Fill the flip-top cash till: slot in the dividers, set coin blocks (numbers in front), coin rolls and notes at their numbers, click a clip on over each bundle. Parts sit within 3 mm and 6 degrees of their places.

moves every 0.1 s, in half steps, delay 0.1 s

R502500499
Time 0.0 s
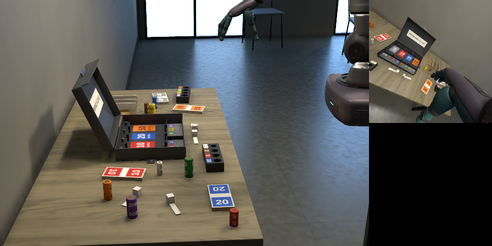C523 R547598664500600500400500508096t515488623i521606624m504606625r487607622l472604602e628507607

B503497502
B512490506
B524480513
B534472518
B541466522
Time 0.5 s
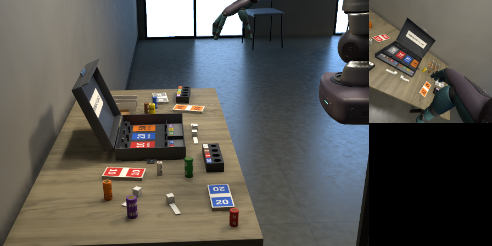C523 R540598666500600500400500505096t515488623i521606624m504606625r487607622l472604602e623507611

B545463524
B545463525
R500498500 B542466523
B535471519
B525479514
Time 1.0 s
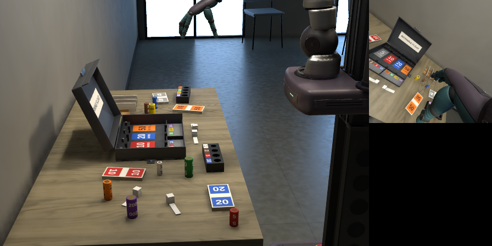C523 R511599678500600500400500496096t515488623i521606624m504606625r487607622l472604602e600507629

B514488508
hold
hold
hold
hold
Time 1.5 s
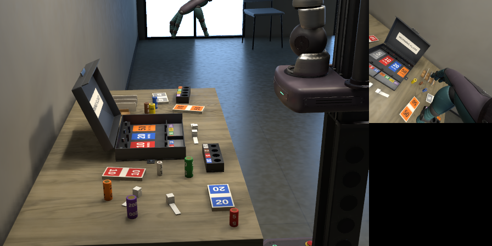C523 R506598679500600500400500494096t515488623i521606624m504606625r487607622l472604602e593507634

hold
hold
hold
hold
hold
Ri501500500r500494501l500499500
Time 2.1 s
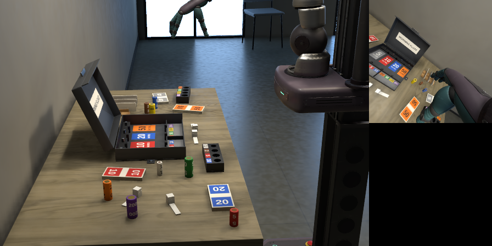C523 R505598680500600500400500494096t515488623i521606624m504606625r487607622l472604602e592507634

Ri502500500m501500500r500467498l502482507
Rm502500500r502438474l505451500
Ri502500500m502500500r502445453l507438474
Rr503469452l505456455
Rl503484459
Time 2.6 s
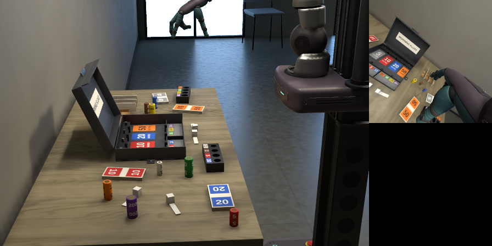C523 R505598680500600500400500494096t515488623i524605624m506606625r490542587l477544591e592507634

Rr500499491
Rr500500498
R494502503500504500500r501500498
R483510510500514500500l500500498
R464520519500526500500r500500498
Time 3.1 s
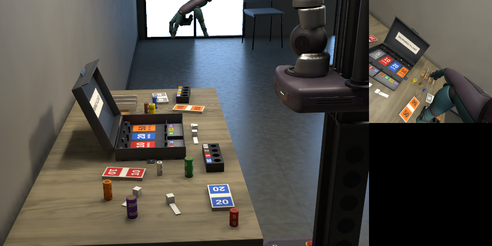C523 R505598680500600500400500495096t515488623i524605624m506606625r490539569l479539561e592507634

R445530529500540500500r500501497
R430538537500550500500t500510501i500486501m500489500
R417544543500560500500t500512501i500485501m500488500
R409550545500566502500t500513501i500487500m500488500
R405554546502568502500t500512500i500489500m500488500
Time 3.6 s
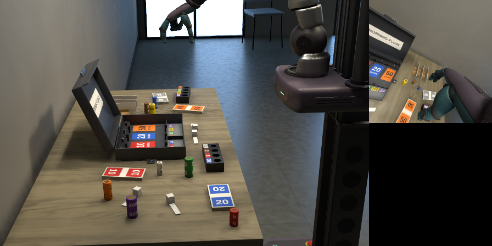C523 R492605687501600499404501526081t515498624i524592626m506596625r490540566l478539559e583509638

R405558546502568502500t500513500i500488500m500488500
R407562546502566502500t500512500i500488500m500488500
R409566545502564502500t500511500i500488500m500488500
R413570545502564502500t500510500i500488500m500488500
R415574543504562501500t500510500i500488500m500488500
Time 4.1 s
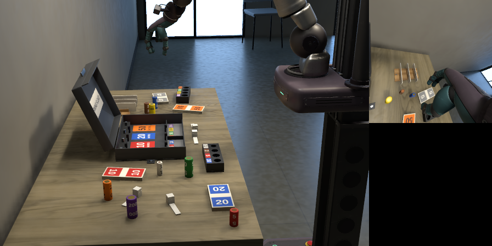C523 R473618696500600499425501567046t515515624i524574626m506578625r490540566l478539559e557518634

R418576540504560500500t500509500i500494500m500488500
R418578540502558500500t500510500i500495500m500495500
R420580540502558502500t500503500m500495500
R424584540502556502500t500504500
R426588537502554502500t500503499i499497499m500497499
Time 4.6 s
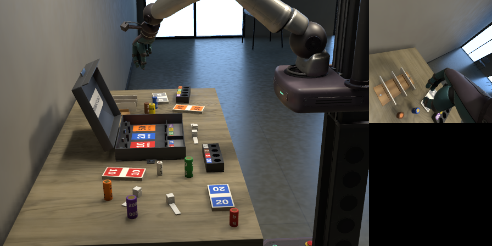C523 R456634705500600500459501591022t515527625i524564626m506565626r490540566l478539559e529542624

R431590533500550500500t501514496i499493498m500493497r500500498l501501498
R441590529500544500500t500502500i500501500m501500500r499500500l501500500
R455586524500536500500m500502501l500500501
R470576516500526502500r500500501
R481562510500516502500i500501500
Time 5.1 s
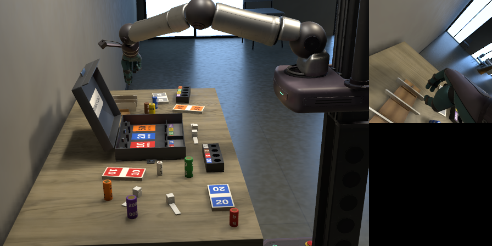C523 R443652711501600500489500599016t515532624i524563625m506563625r490540566l479539559e515571629

R493546505
R498530502
hold
hold
hold
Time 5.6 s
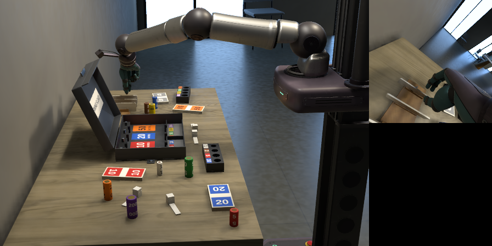C523 R442660712500600500495500600018t515531624i524563625m506564625r490540566l478539560e513581632

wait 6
R504498500
R504496500
hold
hold
hold
R494518501
R488534499
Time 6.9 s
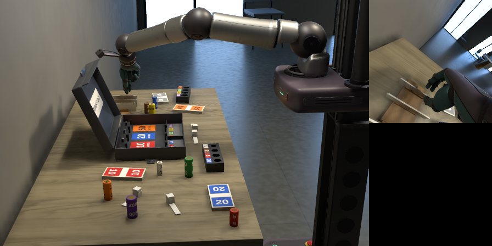C523 R442659712500600500494500600018t515531624i524563625m506564625r490540566l478539560e513580632

R488548499502502500500
R494546499t500505500i500496500m500495500
R500534500
R502520500500500500500t500505500i500496500m500495500
Rt500505500i500496500m500495500
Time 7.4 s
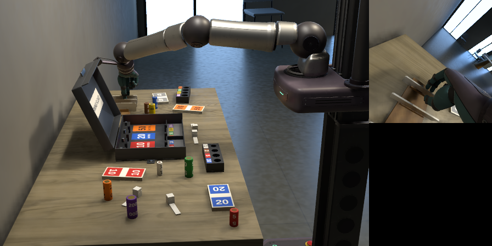C523 R440667712500600501495499600011t515534624i524560625m506560625r490540566l478539560e512587634

Rt500504500i500496500m500495500
Rt500504500i500495500m500495500
Rt500505500i500495500m500495500
Rt500502500i500495500m500499499
Rt501509497i499496498m500495497
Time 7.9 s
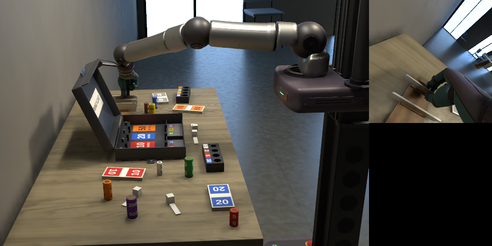C523 R440668712500600500495500600001t515539625i524555626m506555626r490540566l478539560e512588635

Rt503527487i497488494m499486492r500500497l501501498
Rt506541475i495481490m498480488
Rt507543471i494478488m498478486r500500497l501500497
Rm497477486r500500497l500500498
R502482500r500500497l500500498
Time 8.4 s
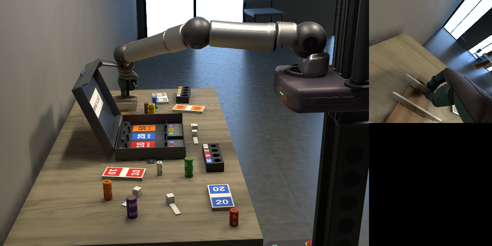C523 R440669712500600500495500600000t515542624i524554625m507554625r490540563l479540557e512588635

R504452498t506541473r500500497l500500498
R520420481i494478488r500500497l501501498e505442459
R546402452502500498500
R577408420503500496500r500501497l500501498
R603436391505500491500
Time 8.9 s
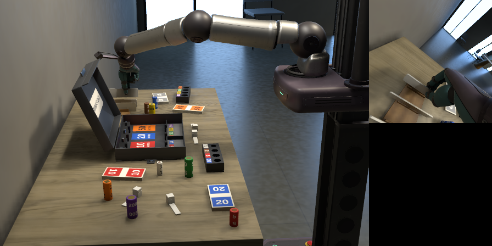C523 R442659709500600501495499600000t515542624i523554625m507553625r490540559l479540554e513580629

R617466373505500489500
R620486360505500489500i495477488r499501499l500501498
R608492350507500489500
R591496338506500487500
R564498329506500487500r500501499
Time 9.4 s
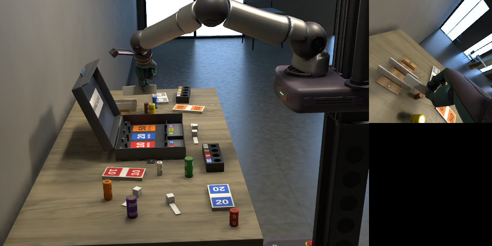C523 R463651684506600504495496600000t515542624i524554625m507553625r490542557l478542551e523563599

R537500322506500485500e570516379
R511508327506500487500
R499518341506500487500
R493532374
R494538416503500494500
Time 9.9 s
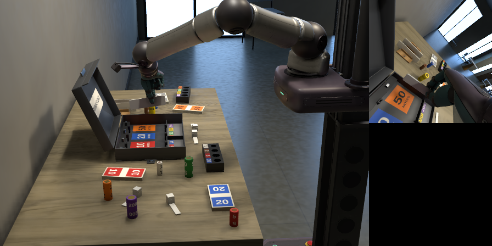C523 R471651650514599509494492600000t515542624i524554625m507553625r490542556l478542551e537565575

R497536456
R500524482
hold
hold
hold
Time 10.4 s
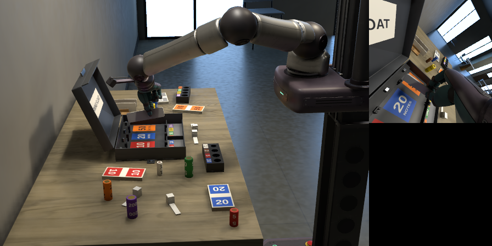C523 R470657639517598510494490599000t515542624i524554625m507553625r490542556l478542551e538571571

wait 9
R502500504
hold
hold
R504504503500496500500
R506508503500494500500
R506514503500496500500
R504516503500500500500
